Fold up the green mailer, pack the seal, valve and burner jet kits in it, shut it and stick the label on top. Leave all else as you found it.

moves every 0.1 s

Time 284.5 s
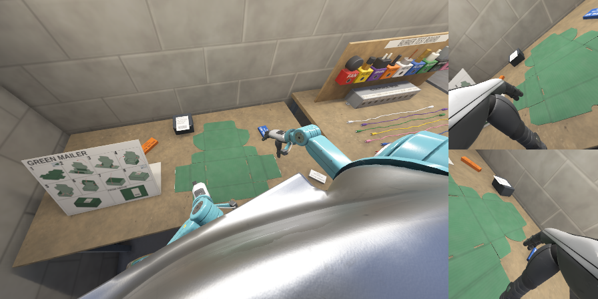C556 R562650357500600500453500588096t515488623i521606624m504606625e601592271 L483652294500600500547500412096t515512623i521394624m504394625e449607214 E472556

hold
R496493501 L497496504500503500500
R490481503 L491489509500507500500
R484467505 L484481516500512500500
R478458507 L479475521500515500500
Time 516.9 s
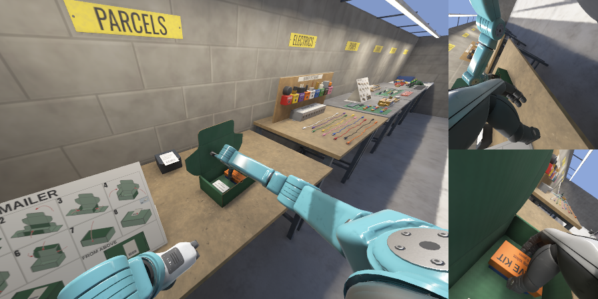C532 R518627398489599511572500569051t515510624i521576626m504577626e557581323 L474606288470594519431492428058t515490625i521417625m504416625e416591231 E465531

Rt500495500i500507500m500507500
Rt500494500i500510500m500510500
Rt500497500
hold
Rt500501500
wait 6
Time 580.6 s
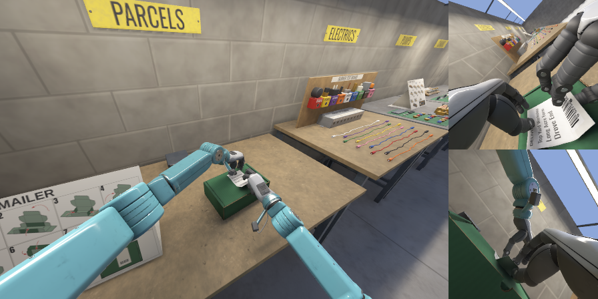C532 R527607363477555580468418548020t515525624i521559625m505562624e582608252 L519610384516597518437524426021t515471624i521435626m504435625e456567298 E504532

R504501496t500494500i500508500m500504501
R504500495
R505499494t499500499 Lt501503501
R505500494 Lt498504501
R505500493t499502499
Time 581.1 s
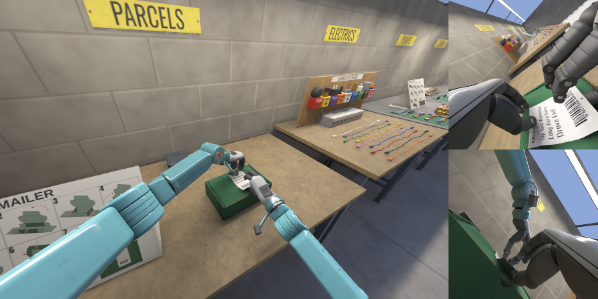C532 R529607360477555580468418547027t516522624i521564625m505564625e584608249 L520610383516597518437524426020t520470624i521435626m504435625e456567298 E504532

R506500492t499502500 Lt494505501
R507499490t499503500 Lt493505501
R506498492t498503500 Lt491506501
R504499495 Lt490506501
Lt489507501
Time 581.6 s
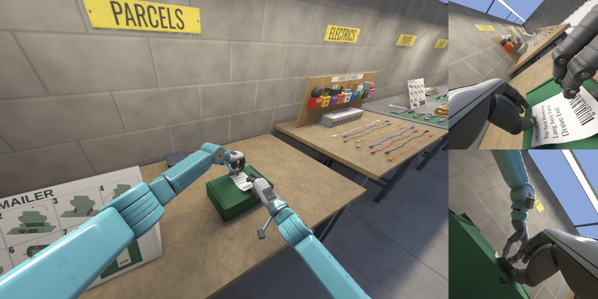C532 R531607358477555580468418547024t516525625i521564625m505564625e586609246 L520610383517597518437525426020t520470624i521435626m504435625e456567298 E504532

Lt489507501
Rt500502500 Lt489508501
Rt500502500 Lt490509501
Rt500503500
R499501502 Lt491510501
R499502503 Lt491510501
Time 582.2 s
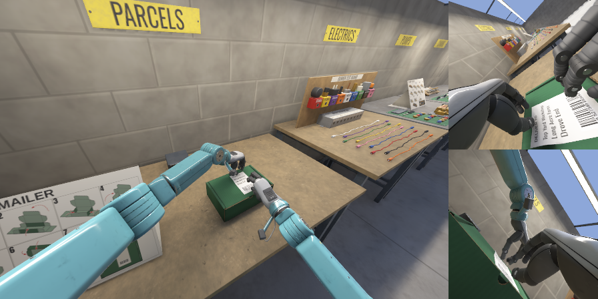C532 R531607357477555580468418547021t515528624i521564625m505564625e587609246 L520610383517597518438525426019t515469624i521435626m504435625e456567298 E504532

Lt491511501
hold
Lt492511501
Lt493512501
R501501502
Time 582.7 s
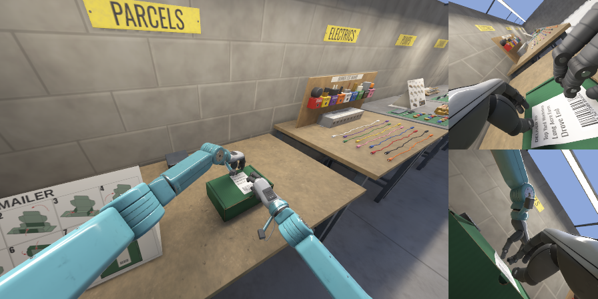C532 R531607357477555580468418547020t515529624i521564625m505564625e586609246 L520610383516597519438525426020t513470624i521435626m504435625e456567298 E504532

R516499511 Lt494512501
R534496522 Lt495512501
R535497526498497503500
R524500524496492507500 Lt496512501
R516501522495490508500
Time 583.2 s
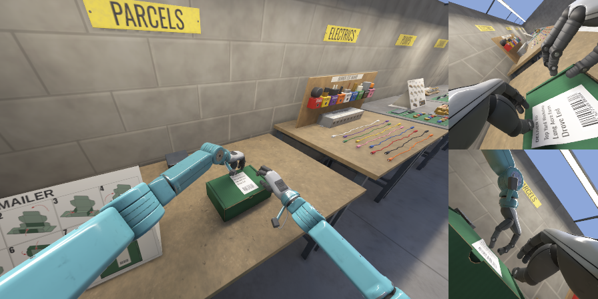C532 R542606366471556577469418548020t515529624i521564625m505564625e597600254 L520610384516597519438525426022t513471624i521435626m504435625e456567298 E504532

R515502522494490508500 Lt497512502
R511507515496493506500
R505512507 Lt498512502
R500516501 L498509501500503501500
R499516500 L501507502500506501500t499512502
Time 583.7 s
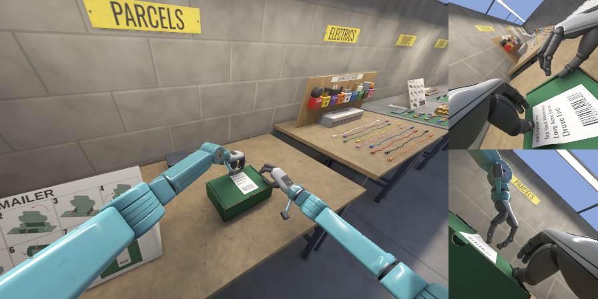C532 R546609372458557571471418549019t515531624i521564625m505564625e600593262 L520610384516597519436525427022t513472624i521435626m504435625e457566298 E504532

R499513501 L504506499
Rt500494502 L505507494499502500500e494502500
Rt500490503 L506508488t502508501e487508500
R499506501t500487503 L507508485t505507501
Rt500486503 L509508482t506506501
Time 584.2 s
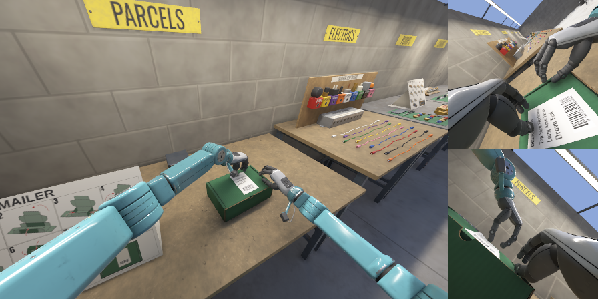C532 R547611372458557571471418549011t515538622i521564625m505564625e600594261 L523610380517597518433525430026t509476625i521435626m504435625e455566299 E504532

Rt500484503 L510508481t507505501
Rt500483503 L512508480t508505501
Rt500481504 L512508480t508504500
Rt501480504 L512508479t508503500
Rt501479503 L512507479
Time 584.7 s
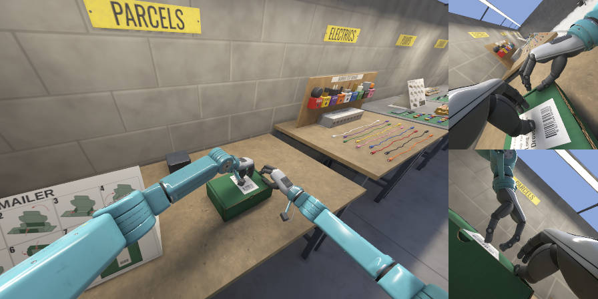C532 R546610372458556571471417548014t515535623i521564625m505564625e600594261 L529610370517597518433524430024t515474624i521435626m504435625e451572297 E504532

Rt501479503 L511506480t505503501
Rt501478503 L511506480
Rt501477503 L511506481
R500510500t501476503 L510506484t502504501
Rt501476503 L506505490t501504501
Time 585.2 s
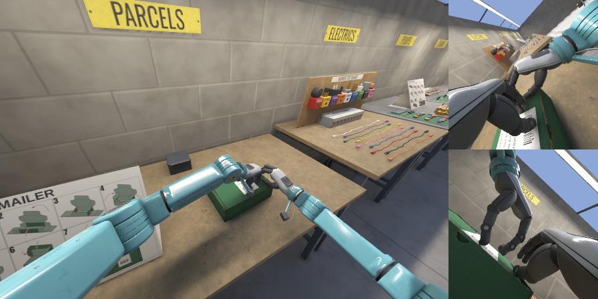C532 R546610372458556571471417548015t515534624i521564625m505564625e600594262 L534611361517597518433524430023t518472624i521435626m504435625e450576295 E504532

R500510500t501475502
R501501501t501474502 L499499499t500503501
R504490502 L498491498t500506501i500498500m500498501
R507478500t500476502 L494480497t499511500i500492499m500492500
R510470497t499481500i500503500m500503500 L489470494t498511499i500487499m500487500e484489506
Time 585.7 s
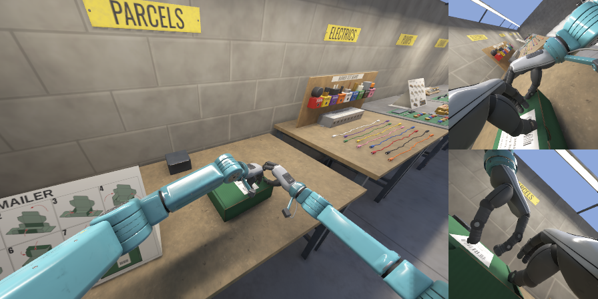C532 R547606372458557571471418549030t517519626i521564625m505564625e603591261 L534608358517597517433524430028t517476625i521434626m504434625e448575295 E504532

R517466494t499492499i500509500m500509500 L477469489t498513499i500484500m500485500e472490504
R526470491t499503498i500514500m500514500 L465472484t499514499i500483500m500483500e461495500
R532477490t499503499i500516500m500516500 L458478482t499516500i500483500m500482500e456499497
R533486490t499497499i500517500m500517500 L459483481t500514501i500483500m500482500e457499494
R528492493t500489500i500517500m500517500 L466487485t500515500i500483499m500483500
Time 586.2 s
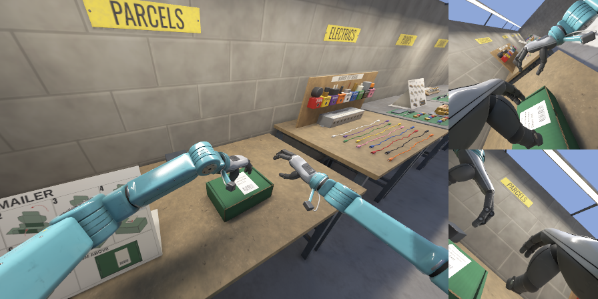C532 R561592368459557571471418549060t515508624i521583626m504583625e617580257 L517593350517597518433525430081t515501625i521405626m504405626e429573295 E504532

R520495495t500485500i500518500m500518500 L475491489t500512498
R512498497t500483499i500516499m500517500 L486496494
Ri500510498m500512500 L495499498
hold
L500500500
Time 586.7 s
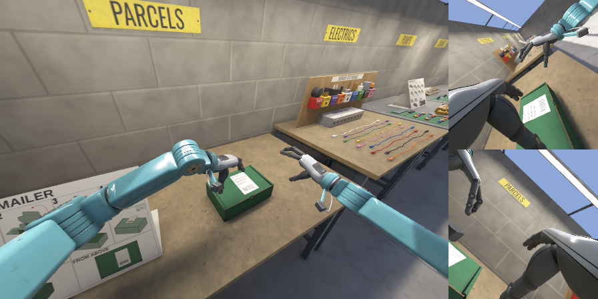C532 R567590366459557571471418549096t515488623i521605624m504606625e620578255 L510591347517597517433524430096t515512623i521394624m504394625e422572293 E504532

Ri500501500
hold
hold
R500500499
hold
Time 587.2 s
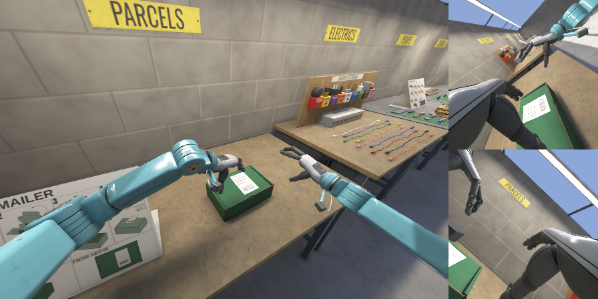C532 R567590366459557571471418549096t515488623i521606624m504606625e620578255 L510591347517597517433524430096t515512623i521394624m504394625e422572293 E504532

R501500499
hold
hold
hold
hold
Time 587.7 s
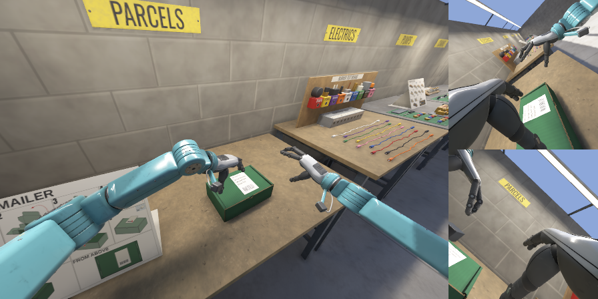C532 R567590366459557571471418549096t515488623i521606624m504606625e620578255 L510591347517597517433524430096t515512623i521394624m504394625e422572293 E504532

hold
hold
hold
hold
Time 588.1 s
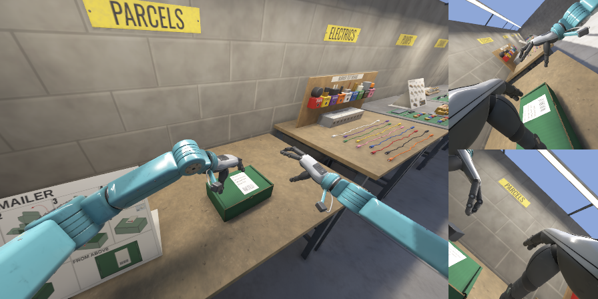C532 R567590366459557571471418549096t515488623i521606624m504606625e620578255 L510591347517597517433524430096t515512623i521394624m504394625e422572293 E504532

hold
hold
hold
hold
hold
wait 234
done
